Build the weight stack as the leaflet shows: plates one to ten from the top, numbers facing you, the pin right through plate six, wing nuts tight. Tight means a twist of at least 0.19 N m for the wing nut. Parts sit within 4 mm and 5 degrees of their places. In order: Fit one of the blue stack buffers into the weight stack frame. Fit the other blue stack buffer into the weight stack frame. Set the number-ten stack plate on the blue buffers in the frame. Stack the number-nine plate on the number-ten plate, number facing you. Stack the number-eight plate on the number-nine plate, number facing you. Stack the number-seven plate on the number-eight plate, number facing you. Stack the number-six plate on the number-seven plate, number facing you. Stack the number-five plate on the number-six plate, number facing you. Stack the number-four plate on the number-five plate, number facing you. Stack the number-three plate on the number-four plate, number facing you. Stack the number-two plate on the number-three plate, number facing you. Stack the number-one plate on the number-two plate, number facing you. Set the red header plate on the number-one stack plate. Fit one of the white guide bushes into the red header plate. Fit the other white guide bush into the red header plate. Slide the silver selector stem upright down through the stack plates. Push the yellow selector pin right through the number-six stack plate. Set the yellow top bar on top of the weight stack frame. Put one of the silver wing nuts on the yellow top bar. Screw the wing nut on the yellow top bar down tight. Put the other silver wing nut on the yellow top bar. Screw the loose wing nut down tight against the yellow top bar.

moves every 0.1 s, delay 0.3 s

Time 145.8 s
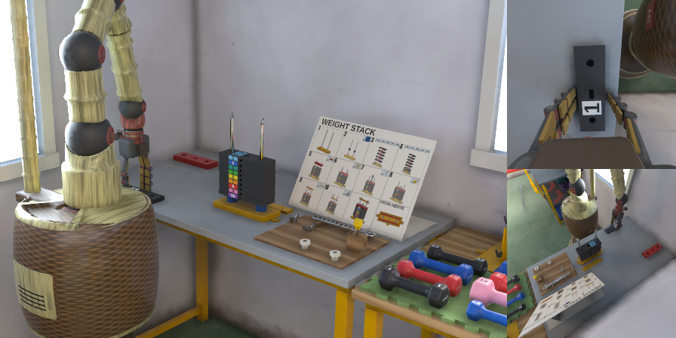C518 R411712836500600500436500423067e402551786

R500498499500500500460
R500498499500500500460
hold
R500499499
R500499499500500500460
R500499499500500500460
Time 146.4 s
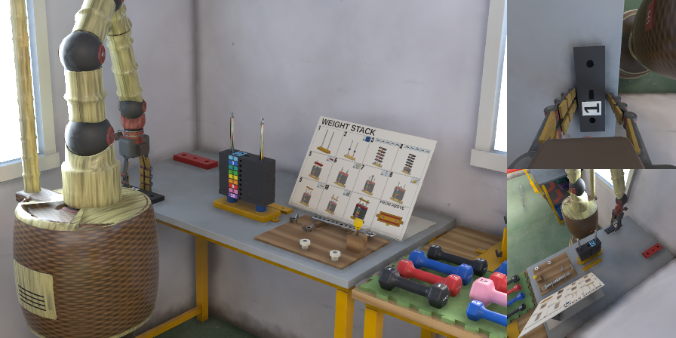C518 R411712836500600500436500423065e402551786

R500499499500500500490
R500499499500500500490
R500499499500500500490
R500497499
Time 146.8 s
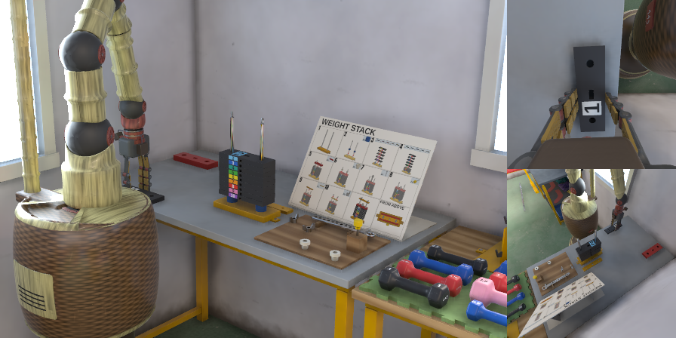C518 R411712836500600500436500423055e402551786

R500488499
R502477498
R510463496
R519452491
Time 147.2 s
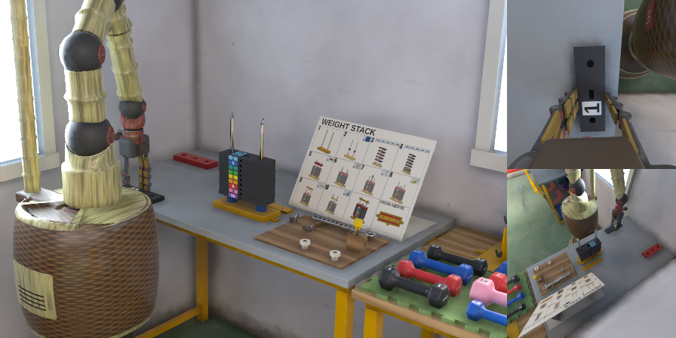C518 R411712836500600500436500423055e402551786

R530448485
R539447482
R543448480
R544447480500501499500
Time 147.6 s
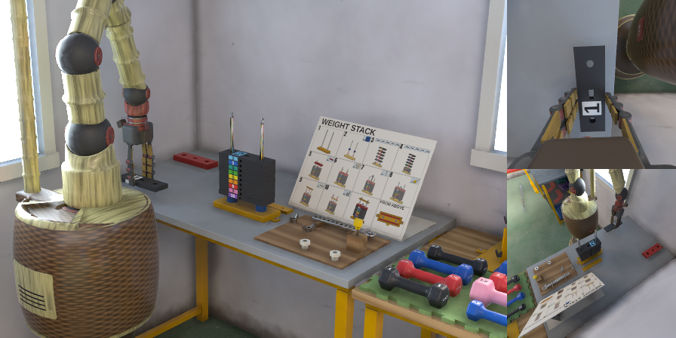C518 R416698833500600500436500423055e401545775

R543447479
R543446479
R544446480
R544446480
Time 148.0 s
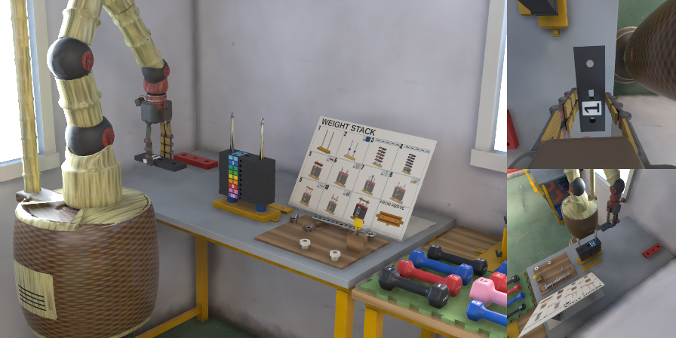C518 R433679825499600501435500424055e400539758

R543446480499501499500
R543445480
R542444480
R543445480500501498500
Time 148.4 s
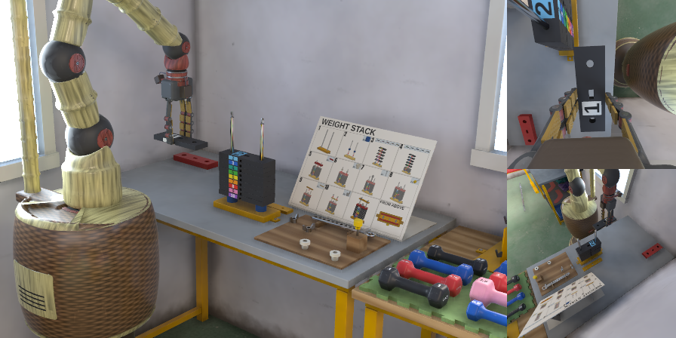C518 R449659817499600501435500424055e396536747

R545447481
R548451482
R555463485
R561476489
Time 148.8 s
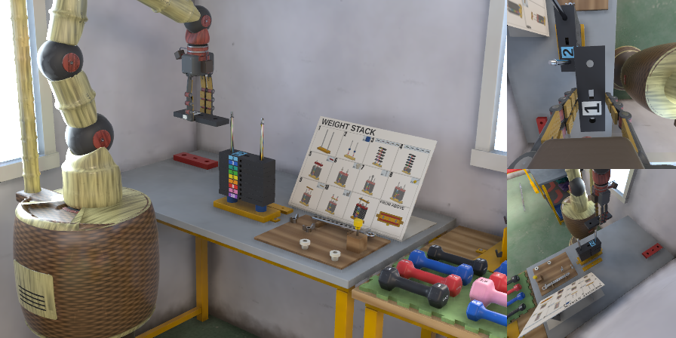C518 R466639810499600501434500425055e393534744

R557491492
R546500494
R527509496
R511512498
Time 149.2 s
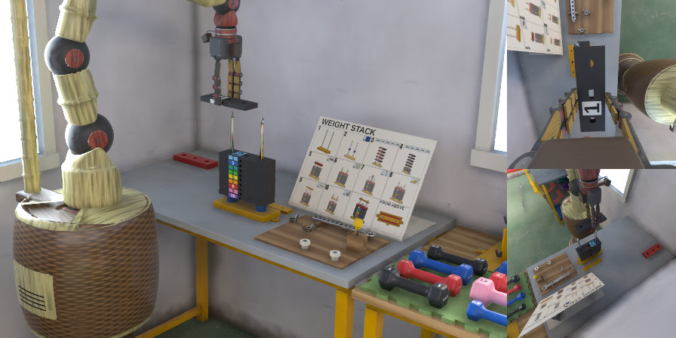C518 R488627804499600501434500425055e400533749

R502508499
hold
hold
hold
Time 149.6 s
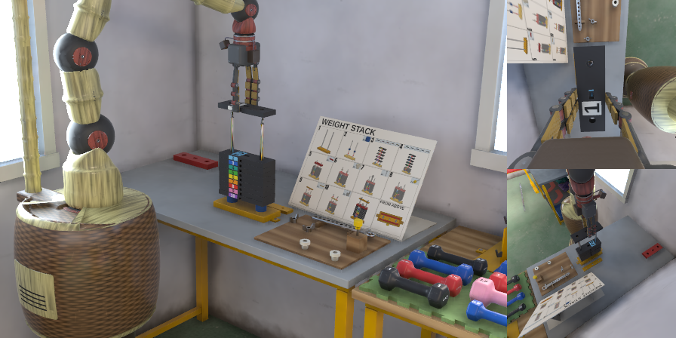C518 R498633803499600501434500425055e410534754

hold
hold
R498495500
hold
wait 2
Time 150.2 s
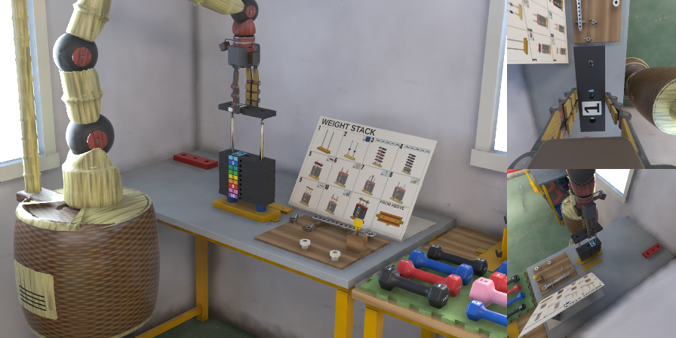C518 R498633803500600501434501425055e410534754

R500500499499501499500
R500506498
R499511499
R499512499
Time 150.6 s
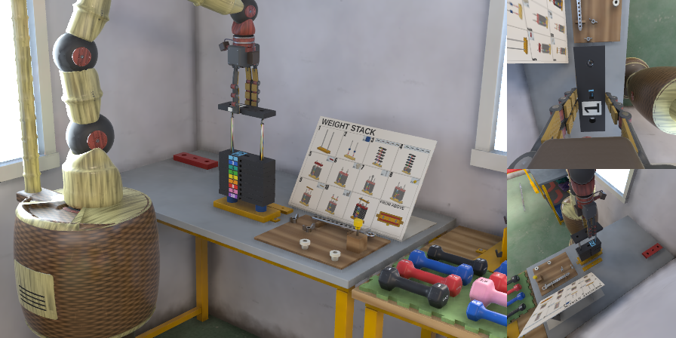C518 R498633803500600501434501425055e410534754

R499515499
R499521499
R499534500
R499545500
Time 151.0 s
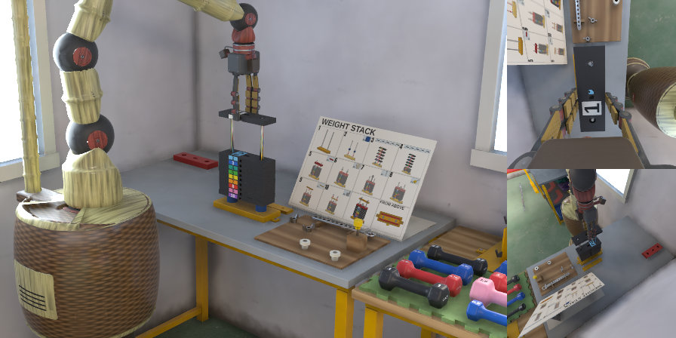C518 R498640803500600500433500426055e411535755

R499546499
R499537499
R499523499
R498512499
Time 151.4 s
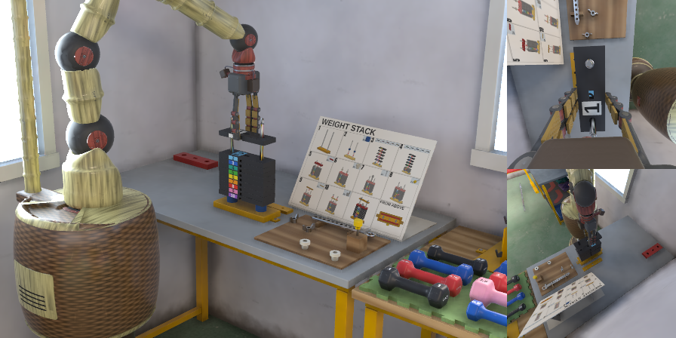C518 R498656803500600500433500426055e416537757

R498503499
hold
hold
R499499500500500500512
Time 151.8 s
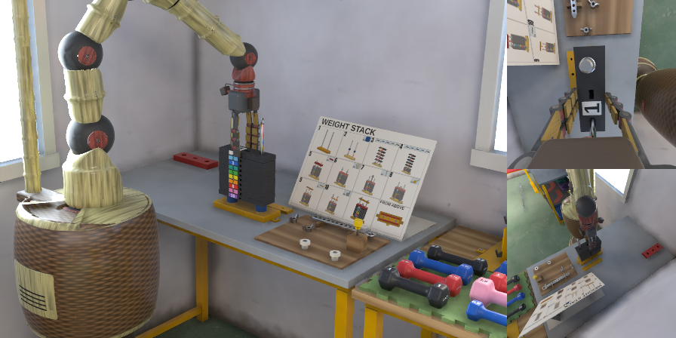C518 R498667803500600500433500426055e421540760

hold
hold
hold
hold
hold
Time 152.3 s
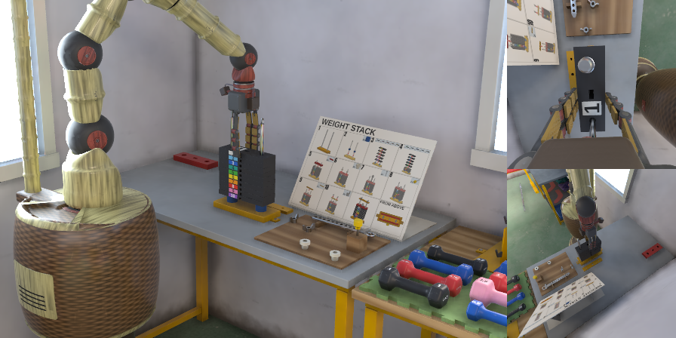C518 R498667803500600500433500426055e422540760

hold
hold
R500487499
R501477501
R509474510
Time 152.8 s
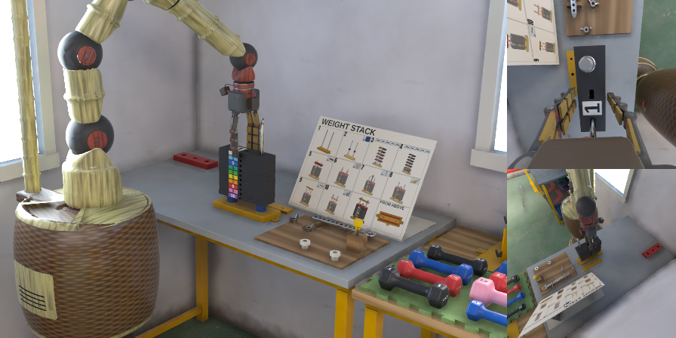C518 R498667803500600500433500426067e422540760

R517481521
R528490534
R530498543
R515505548
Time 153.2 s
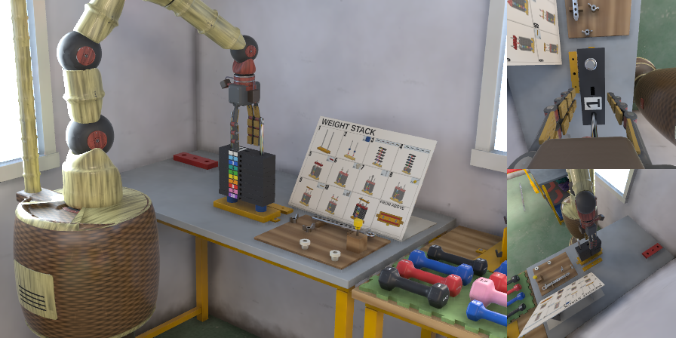C518 R500660804501600500433501426067e420539760

R495509552
R478511554
R471512557
R467515557
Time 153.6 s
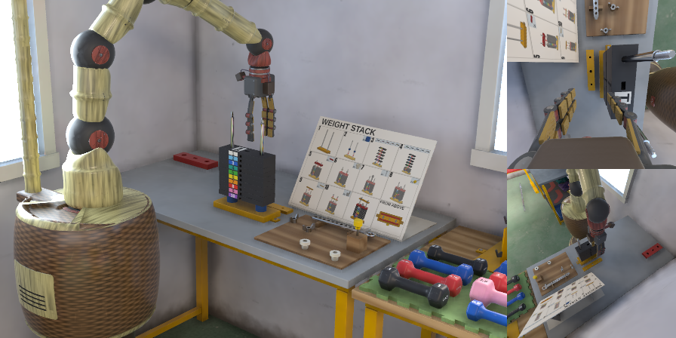C518 R510659821500600499433499426067e431543769

R467517557
R467517556
R466517555
R465517554
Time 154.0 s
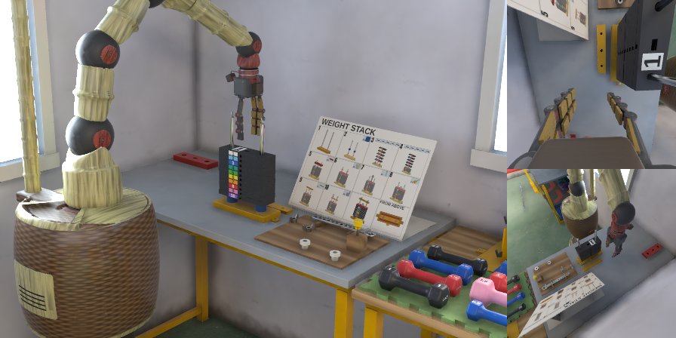C518 R501665843501600499433500426067e432547780

R465518554
R466518554
R466519554
R465519553
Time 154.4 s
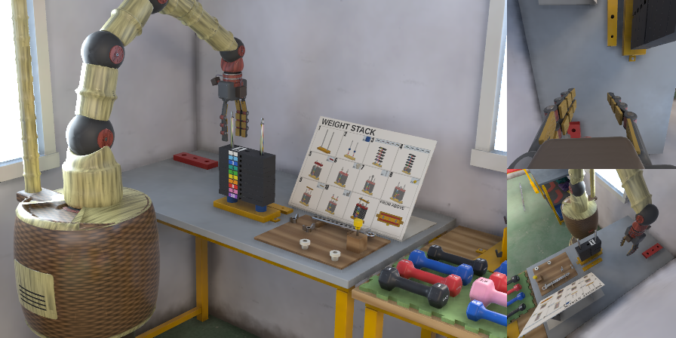C518 R488672866501600499433500426067e431552794

R465520552
R465520552
R466521552
R466521552
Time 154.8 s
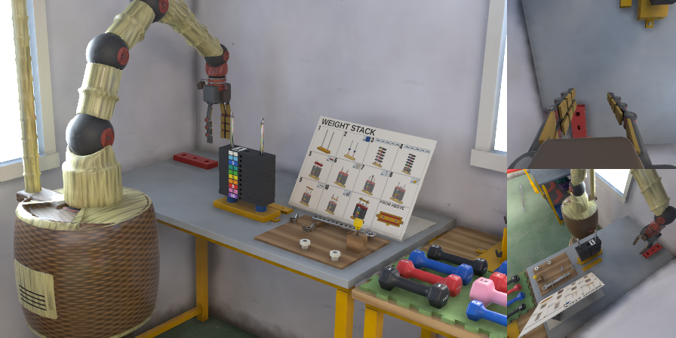C518 R474681889501600499433499426067e429561808

R467522551
R469521546
R474521538
R484521523
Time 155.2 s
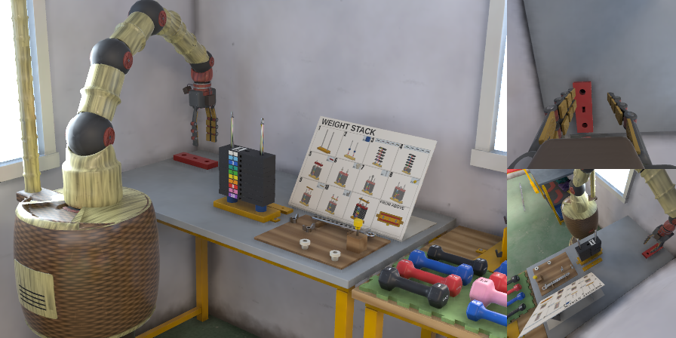C518 R460690911501600499433499426067e425573824

R493520510
R499512501
hold
hold
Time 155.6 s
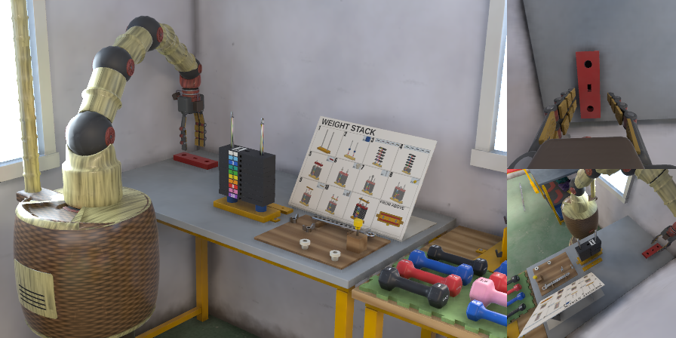C518 R450699927501600498433499426067e422586835

hold
hold
hold
hold
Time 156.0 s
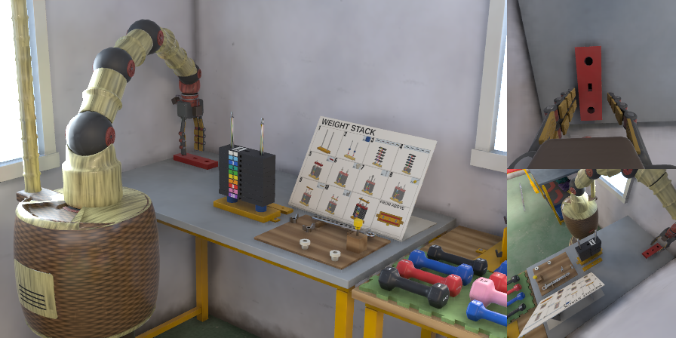C518 R450703928501600500433500426067e422588836

R501498498
hold
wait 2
R503503498
R505508498500500501500
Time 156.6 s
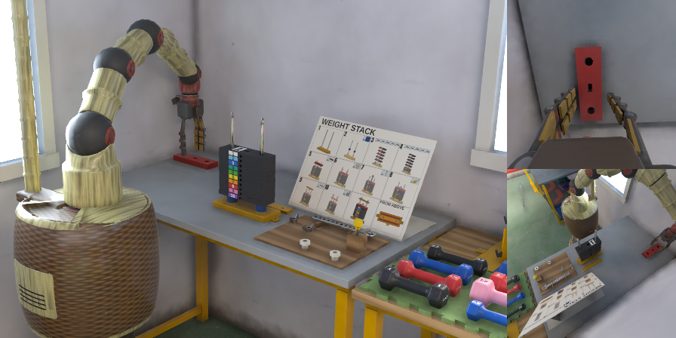C518 R450703927501600500433500426067e422587836

R504513498
R502514499
R500513499
R500510499
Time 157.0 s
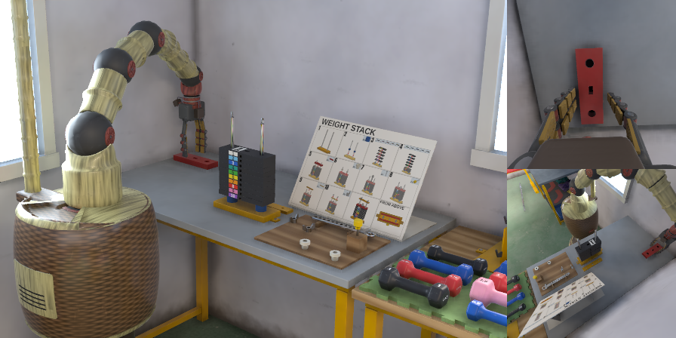C518 R451705927500600499433500426067e423589837

R500505498
R500501498
hold
hold
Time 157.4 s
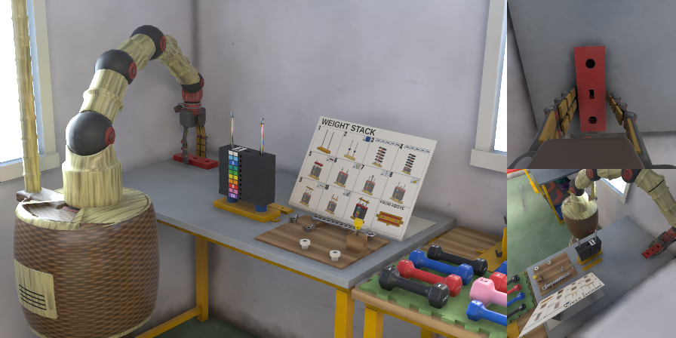C518 R452711927500600499433499426067e423592838

R500498499501500500460
R500498499501500500460
R500498499500500500460
hold
R500499499500500500460
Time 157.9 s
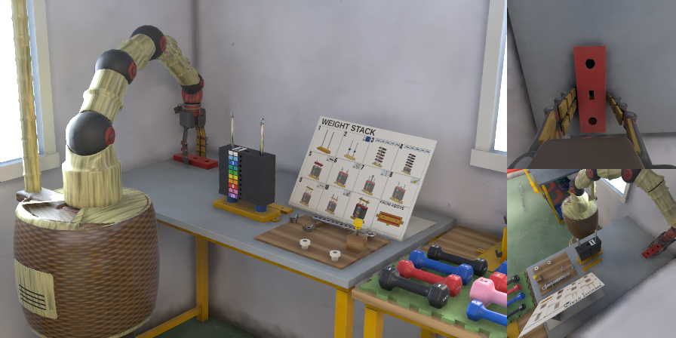C518 R452711927500600500433500426067e423592838

R500498498500500500460
R500498499500500500490
R500498499500500500490
R500498499500500500490
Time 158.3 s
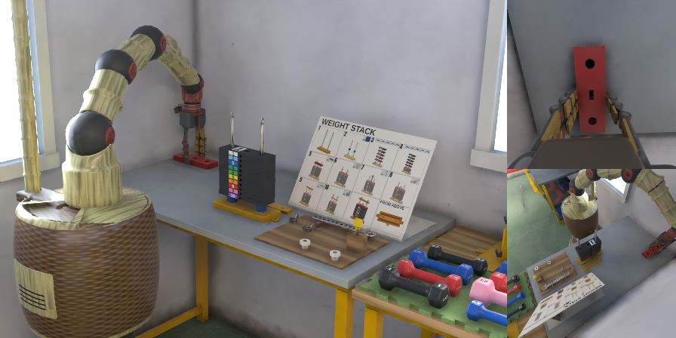C518 R452711927500600500433500426056e423592838

hold
R500496499
R500487499
R501476497
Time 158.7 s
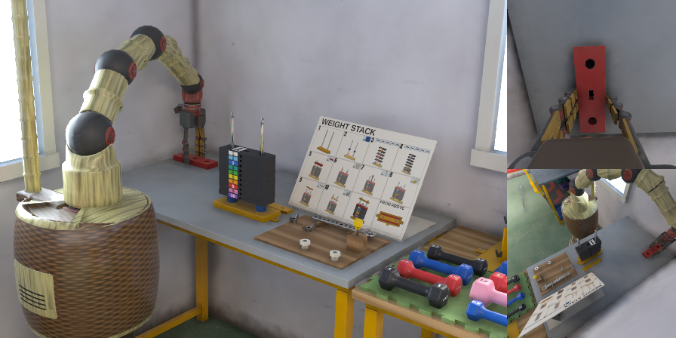C518 R452711927500600500433500426055e423592838

R506462488
R512452476
R518445461
R521446454
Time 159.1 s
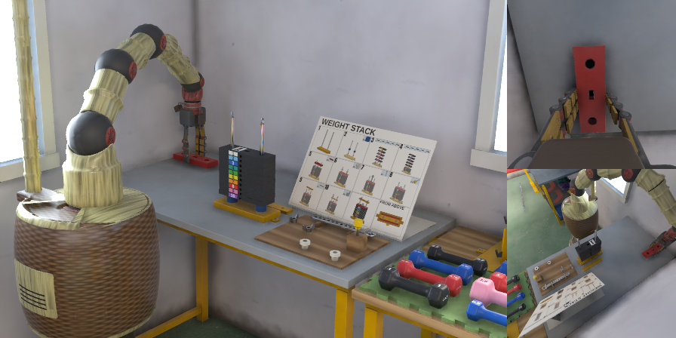C518 R452708927499600499433499426055e423591837

R523447453
R523452452
R523452452
R522451451
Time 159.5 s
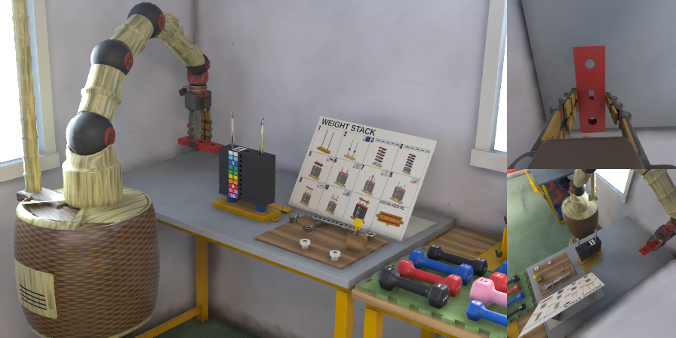C518 R459689911499600501433500426055e424574825

R522451450
R522452449
R522454448
R521455447
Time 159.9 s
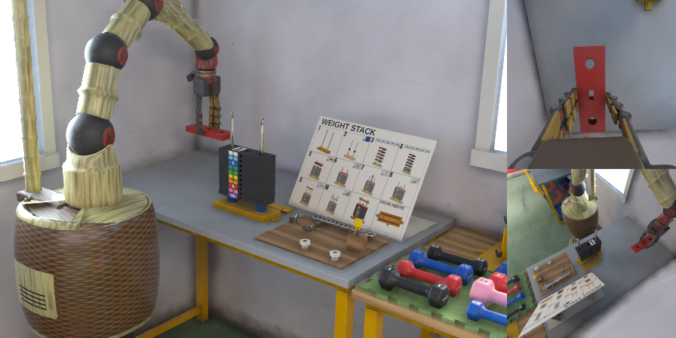C518 R467673892499600500433500426055e425559808

R521456447
R520456446
R520457445
R519458444
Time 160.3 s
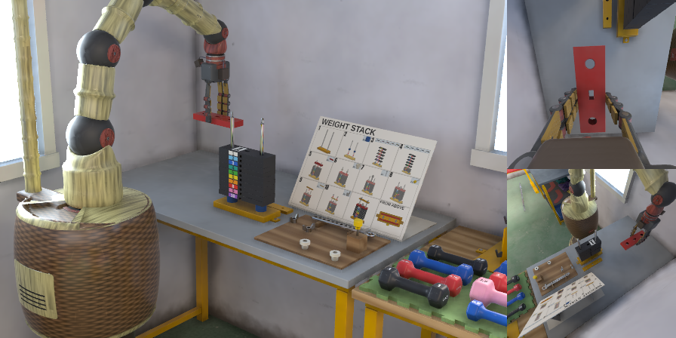C518 R475656871499600501433500426055e423547791

R519458444
R519459443499500499500
R520461442
R520464441
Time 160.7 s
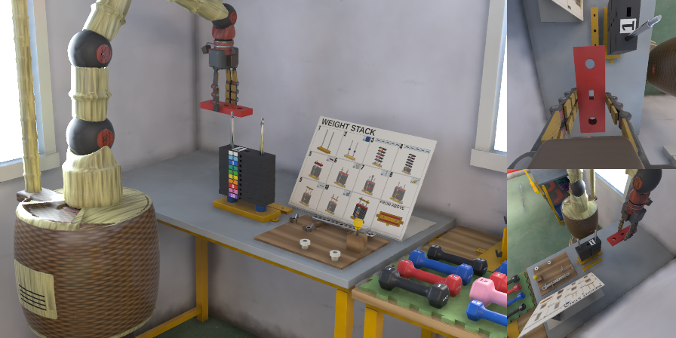C518 R483642849499600501433500425055e419540774

R522472439
R522480439
R521491444
R517498454
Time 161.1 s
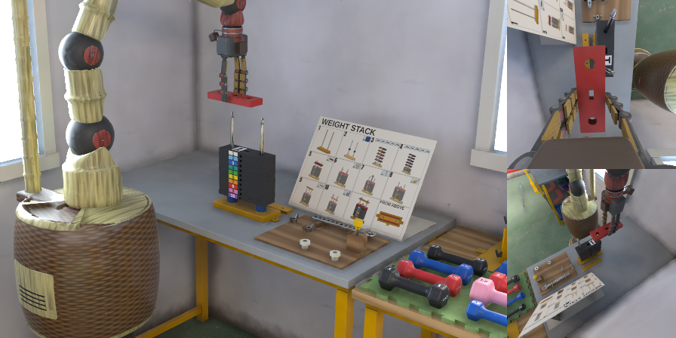C518 R490629826499600501433500425055e412535761

R511508471
R505512487
R501507497
hold
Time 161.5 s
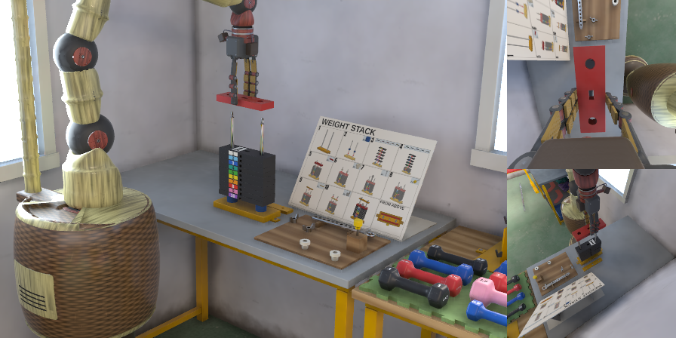C518 R497628805499600501433500426055e409534754

hold
R499494499
hold
R500500499
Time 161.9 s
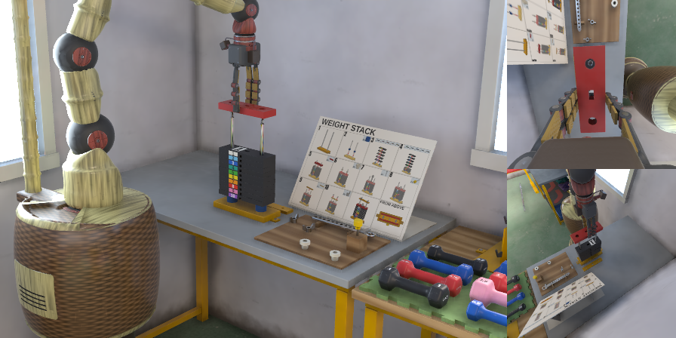C518 R498632803499600500433500426055e410534754

R500504499500500498500
R499508499
R499509499
R498511499
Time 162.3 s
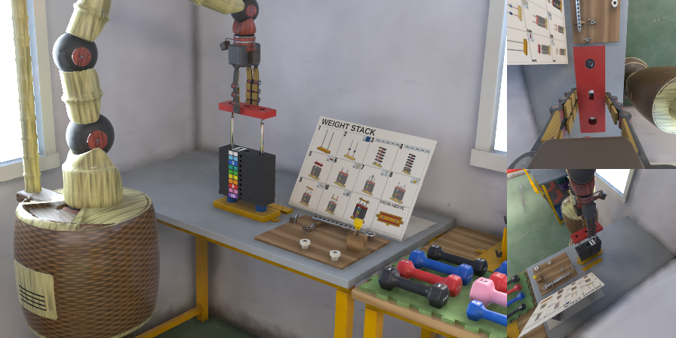C518 R498634803500600500433500426055e410534754

R499516500
R499527500
R499538499
R499540499
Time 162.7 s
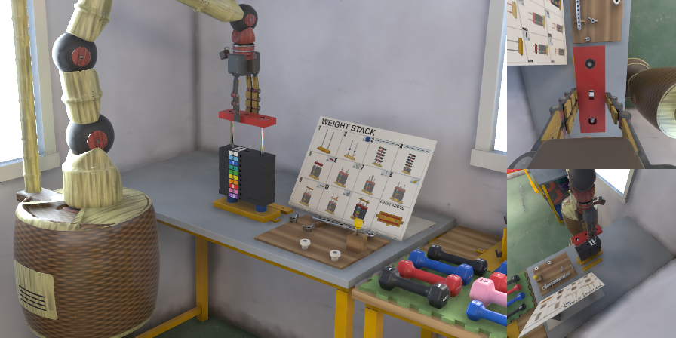C518 R498640803501600501433501426055e411535754

R499533499
R498520499
R498510499
R499500500
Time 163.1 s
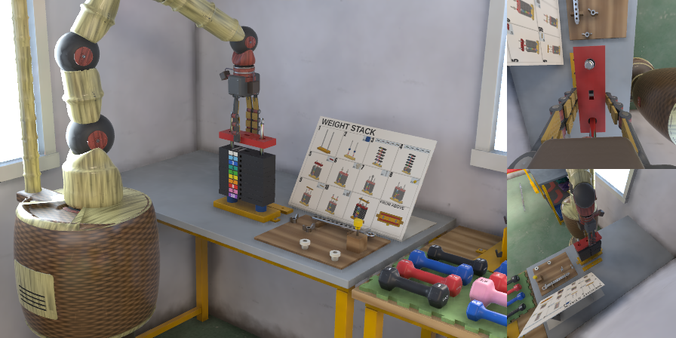C518 R499657803501600501433501426055e416537757

hold
hold
R499500499500500500512
R500499499
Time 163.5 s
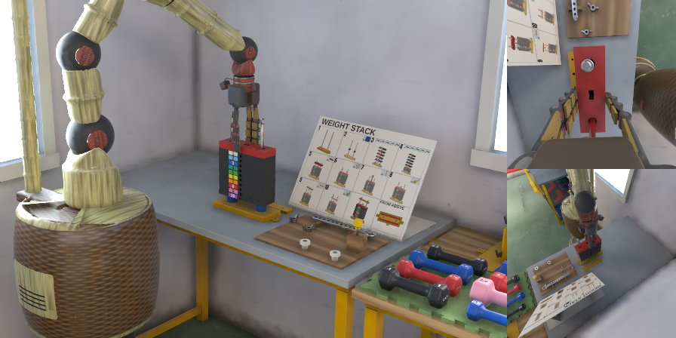C518 R498663803501600500433501426055e419539759

hold
hold
hold
R498499499
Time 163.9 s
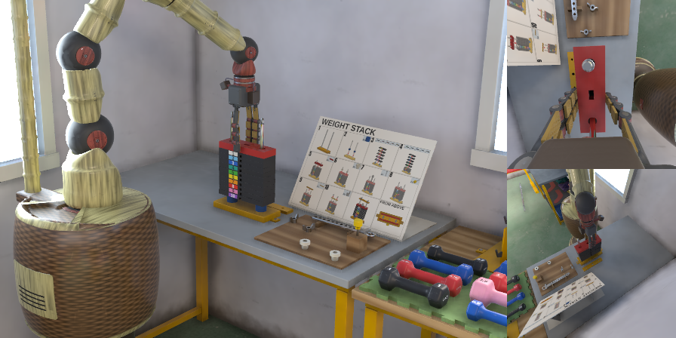C518 R499663803500600500433500426056e420539759

hold
hold
R499499499
hold
hold
